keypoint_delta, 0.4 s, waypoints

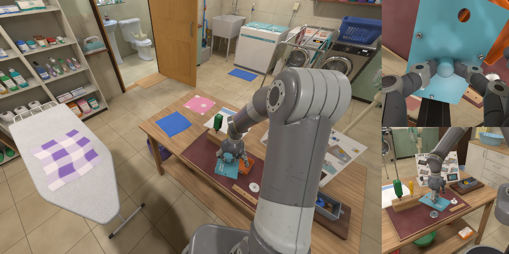R 212 754 481, 3 100 -1, 100 -3 -3, 20, tips 0 -23 175, 30 94 176, 0 21 177, -30 95 176. Base. Camera 1679, 0 72 70, 100 0 0

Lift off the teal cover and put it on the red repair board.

R402542589516499507483500493t500528487i500500500m500459478r500500500 B500500500
